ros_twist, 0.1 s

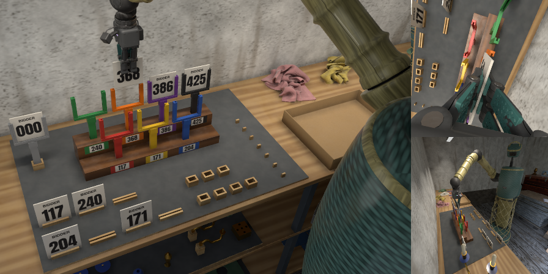R 918 -267 374, 0 0 -100, 85 -52 0, 2. Base. Camera 152 632 1121, 35 -67 -66, -85 -52 8

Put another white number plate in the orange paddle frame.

twist: {linear: {x: 0.023, y: -0.016, z: -0.037}, angular: {x: 0.00, y: 0.00, z: 0.00}}
gripper: {position: 0.000}
cmd_vel: {linear: {x: 0.000, y: 0.000}, angular: {z: 0.00}}
